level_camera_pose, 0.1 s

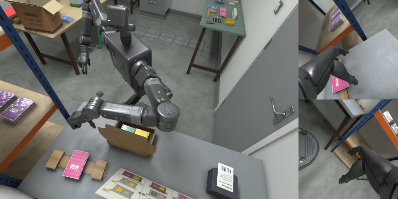R -452 886 988, -6 100 0, -7 -1 -100, 95, tips 15 -8 124, 24 102 125, 7 102 125, -10 40 66, -21 39 60. L -289 734 386, -1 100 -4, 99 0 -15, 96, tips 15 11 124, 24 -104 125, 7 -105 126, -10 -40 66, -21 -39 59. Base. Camera 1689, 6 79 62, 100 -8 0
R387721497494600500493499400095t500500500i500500500m500500500r500500500l500500500 L428683346499600496599500485096t500500500i500500500m500500500r500500500l500500500 B500500500

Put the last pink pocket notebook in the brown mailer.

R387722497494600500493499400095m500501500l500499499 L415688337499600495599501483096i500499501
